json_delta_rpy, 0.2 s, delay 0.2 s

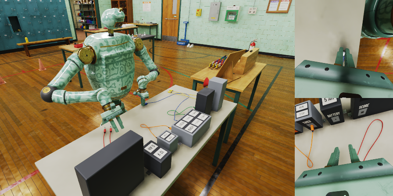R 454 -315 141, 56 0 -83, 0 -100 0, 30. L 236 121 24, 1 -1 -100, -97 25 -1, 7. Base. Camera 1093 -793 754, -58 66 -47, 75 66 -1

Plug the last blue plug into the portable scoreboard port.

{"right": {"position": {"x": -0.5, "y": 4.9, "z": -0.2}, "rotation": {"roll": 0.7, "pitch": 0.1, "yaw": 0.0}}, "left": {"position": {"x": 27.5, "y": -15.0, "z": 22.5}, "rotation": {"roll": 0.1, "pitch": 5.1, "yaw": 11.4}, "grip": 0.00}}
